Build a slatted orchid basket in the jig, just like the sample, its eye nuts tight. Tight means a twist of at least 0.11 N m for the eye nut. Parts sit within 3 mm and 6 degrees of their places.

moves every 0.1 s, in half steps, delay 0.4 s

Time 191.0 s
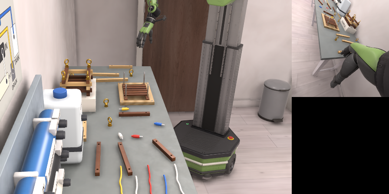C525 R505659796500600500449500414096t515488623i521606624m504606625r487607622e508561872

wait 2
Ri501500500r500489501
Ri502500500m501500500r500458494
Rm502500500r502437467
Rm502500500r503452448
Ri501500500r502481459
Rr501497481
Rr500499493
Rr500500495
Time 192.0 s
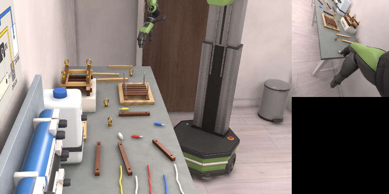C525 R505659796500600500449500414096t515488623i523605624m505606625r488560612e508561872

B500500505
B500500519
B500500537
R500500496 B500500552
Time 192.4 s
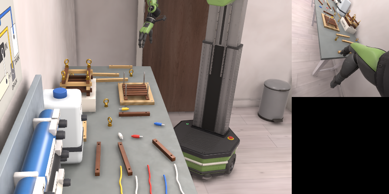C525 R505659796500600500449500414096t515488623i524605624m506606625r490539569e508561872

R500498496 B500500562
B500500566
B500500563
R502500501 B500500554
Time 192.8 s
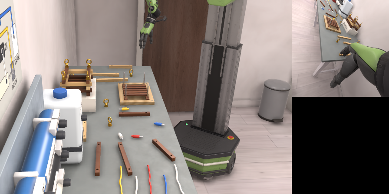C525 R507659790500600500453500412096t515488623i524605624m506606625r490540566e506562866

B500500540
B500500523
B502500508
R500502503 B508500505
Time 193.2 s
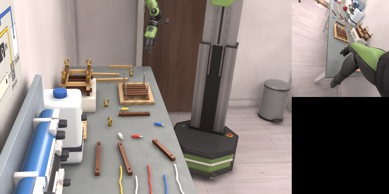C525 R514659768500600500470500405096t515488623i524605624m506606625r490540566e499561843

B517500509
B526500517
B535501523
B543501529
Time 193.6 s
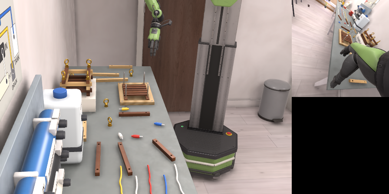C525 R519658759500600500478500402096t515488623i524605624m506606625r490540566e498561832

R500500494 B550501532
B556502536
B562502541
B566503542
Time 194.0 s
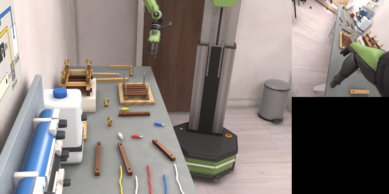C525 R520659746500600499483500402096t515488623i524605624m506606625r490540566e496562818

B569503544
B571503546
B571503546
B571503546
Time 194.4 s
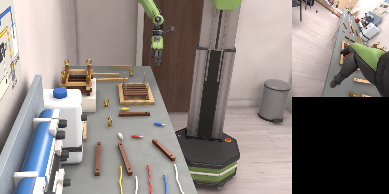C525 R524659712500600500493500400096t515488623i524605624m506606625r490540566e493561781

B570503545
B567503543
B563503541
B558502537
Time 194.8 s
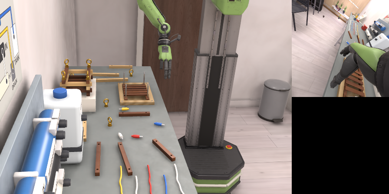C525 R535659669500600500507500400096t515488623i524605624m506606625r490540566e494561733

B552502532
B545502528
B538501524
B530501518
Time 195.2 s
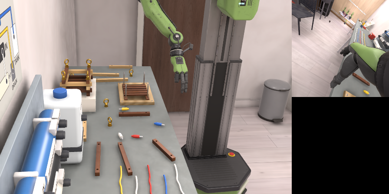C525 R551659630500600500520500402096t515488623i524605624m506606625r490540566e502561689

B521501513
B511501507
hold
hold
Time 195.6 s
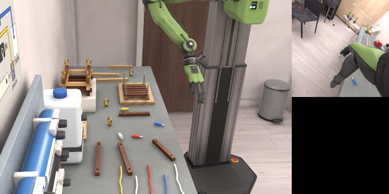C525 R565659604500600500528500404096t515488623i524605624m506606625r490540566e511561659

hold
hold
hold
hold
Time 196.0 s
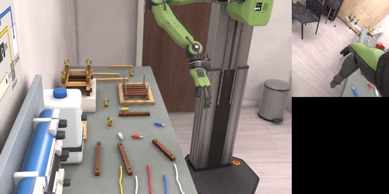C525 R569659597500600500531500405096t515488623i524605624m506606625r490540566e514561650

R500500502
hold
hold
hold
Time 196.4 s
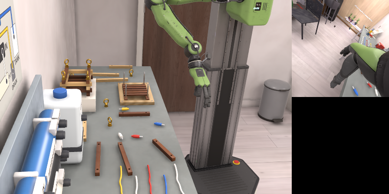C525 R569659598500600500531500405096t515488623i524605624m506606625r490540566e514561651

B500500500
R500508500e500508500
R500522500e500524500
R500540500e499540504
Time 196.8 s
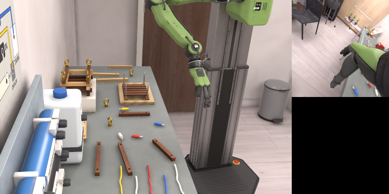C525 R569659598500600500531500405096t515488623i524605624m506606625r490540566e514562651

R502552500e498554511
R502558500e498560517
R503554497e498554511
R503550497e499548504
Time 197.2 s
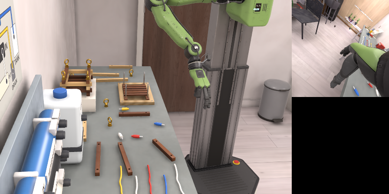C525 R569661598500600500531500405096t515488623i524605624m506606625r490540566e514564651

R505542497e502538491
R505530497e504524481
R504514499
hold
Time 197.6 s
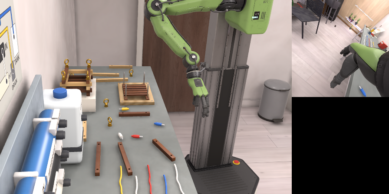C525 R569672598501600499531499405096t515488623i524605624m506606625r490540566e514576653

hold
hold
hold
R495490487496506507500t500505501i500491501m500494500
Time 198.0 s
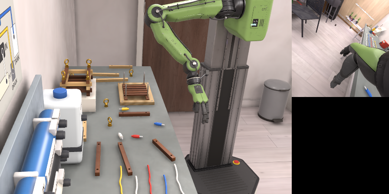C525 R569678598500600500531500405096t515488623i524605624m506606625r490540566e514581650

R485478473491512513500t500512501i500485501m500488500
R475470455487516515500t500512501i500487500m500488500
R462466443483520516500t500513500i500489500m500488500
R451464432479524517500t500512500i500488500m500488500
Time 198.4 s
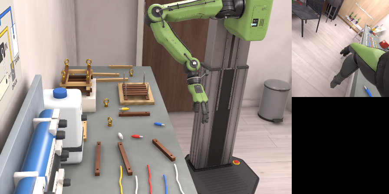C525 R569678598500600500531500405096t515488623i524605624m506606625r490540566e514581651

R444462431477526516500t500512500i500488500m500488500
R441462434479526513500t500512500i500488500m500488500
R439462436478526511500t500511500i500495500m500488500
R438462437480528511500t500510500i500495500m500495500
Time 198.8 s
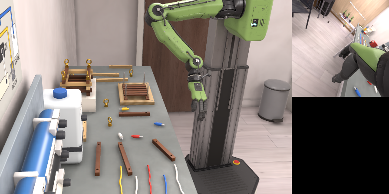C525 R564672589489599492520494402073t515502624i524588625m506592625r490540566e515580648

R437462441480530509500t500502500i500496500m500495500
R434462446481530507500t500503500
R435464450483532506500
R433464452482534504500t500508499i500496499m500496499r500500498
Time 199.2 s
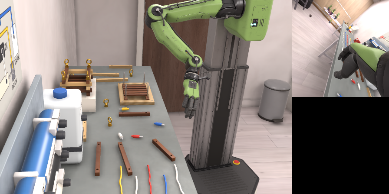C525 R551664574477595480502480402043t515517624i524574625m506576625r490540566e515583650

R436468456484534502500t500502500i500499500m500498500r500500499
R435470460488534501500t500499500i500501500m501500500r500500501
R439476467489534498500m500501500r500500501
R444482470491534496500m500501500
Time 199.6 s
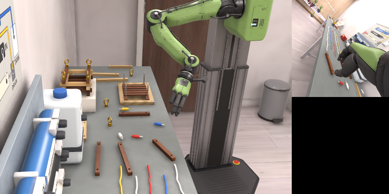C525 R536657562467591473482466408034t515522624i524570625m506571625r490540566e515590652

R449488475492534494500
R458496479496534491500
R467502481497532488500
R479510480500532484500
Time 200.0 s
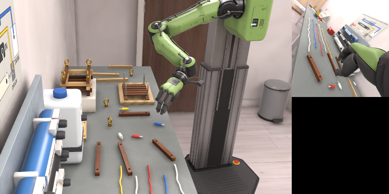C525 R523652554461588475460459418031t515524624i524570625m507570625r490540566e519602652

R491514480502530481500
R509520477505528478500
R523522474507524476500
R540522470510520475500
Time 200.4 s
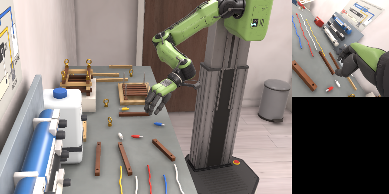C525 R514651549462591482438460432032t515523624i524570625m506570625r490540566e527613647

R552518467510516473500
R559514470510512475500
R554508475507508480500
R534502486505504488500
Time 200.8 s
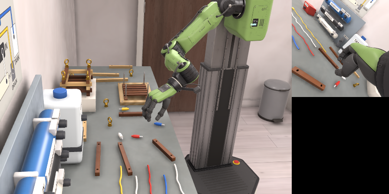C525 R516656544474596492420474446032t515523624i524570625m506570625r490540566e538621636

R511500495
hold
hold
R501526496498498499500
